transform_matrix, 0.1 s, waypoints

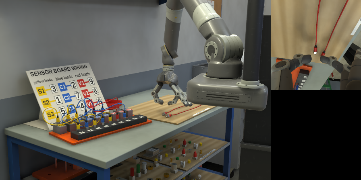R 393 -320 68, -1 20 -98, -100 7 3, 24, tips 0 -25 158, 30 124 157, 0 23 160, -30 125 157. Base. Camera -159 1385 506, 38 -90 -20, -92 -39 1
matrix: -0.078 -0.997 -0.010 0.393 -0.976 0.075 0.203 -0.320 -0.201 0.025 -0.979 0.068; gripper: 0.024; thumb: 0.000 -0.025 0.158; index: 0.030 0.124 0.157; middle: 0.000 0.023 0.160; ring: -0.030 0.125 0.157
base: 0.000 0.000 0.000

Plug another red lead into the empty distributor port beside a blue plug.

matrix: -0.102 -0.995 0.003 0.392 -0.963 0.099 0.252 -0.320 -0.251 0.023 -0.968 0.045; index: 0.030 0.124 0.156; ring: -0.030 0.124 0.157
